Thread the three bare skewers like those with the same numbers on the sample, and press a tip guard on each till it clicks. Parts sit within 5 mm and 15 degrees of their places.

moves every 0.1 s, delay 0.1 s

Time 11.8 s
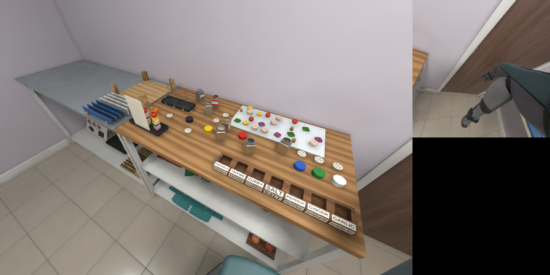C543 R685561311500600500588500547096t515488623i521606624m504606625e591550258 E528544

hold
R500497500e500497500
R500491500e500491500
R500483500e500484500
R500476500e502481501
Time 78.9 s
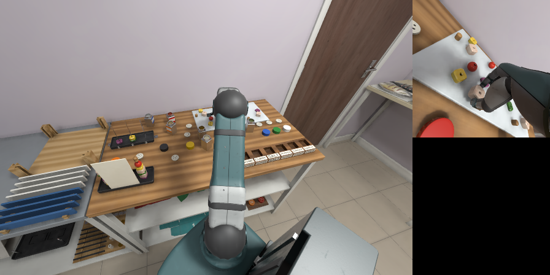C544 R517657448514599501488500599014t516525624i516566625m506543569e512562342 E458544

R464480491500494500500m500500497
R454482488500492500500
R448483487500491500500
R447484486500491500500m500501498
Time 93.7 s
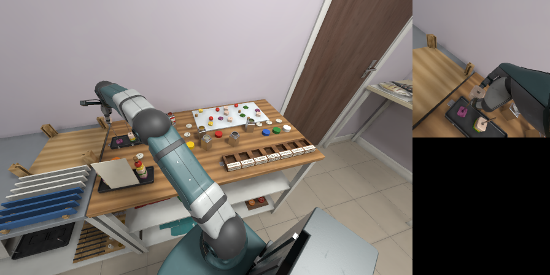C544 R369624409474596489458499591015t515525624i515566625m507544563e460568328 E458544

R500511500
R500518500
R501525499
R500533500
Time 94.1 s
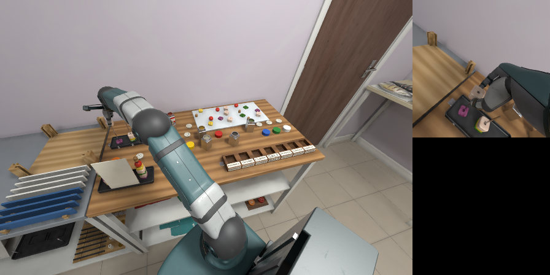C544 R369631409474596490457498590015t515525624i515566625m507544563e460569328 E458544

R500539500
R500542500
R500541500
R500534500
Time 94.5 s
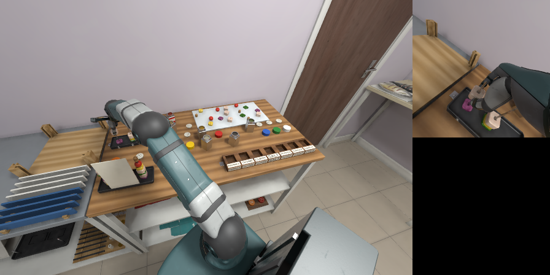C544 R369647409474596490457498590015t515525624i515566625m507544563e458574330 E458544

R501526500t500507499i501494499m500501500
R501515500t500502500i500498500m500501500
R500506500t500499500i500501500m500499500
R500501500t500497500i500503500m500499500
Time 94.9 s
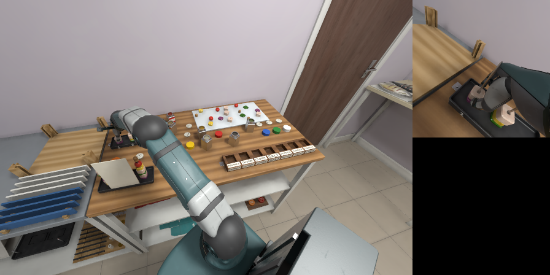C544 R369657409474596490457498590016t515525624i515566625m507545563e456576332 E458544

Rt500495500i500505500
Rt500493500i500508500m500499505
Rt500496500i500506500m500500506
Rt500499500m500500506
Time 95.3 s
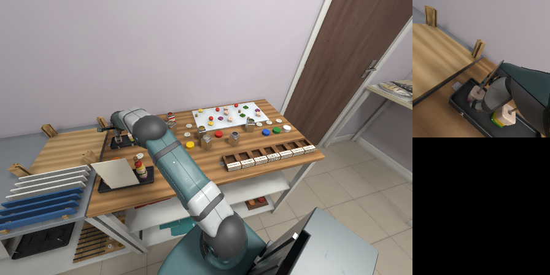C544 R369657409474596490457498590023t515520624i515572625m507544564e456576332 E458544

Rm500500505
Rt500497501i500505501
Rt500487501i500515501
Rt500476500i500524500m499500502
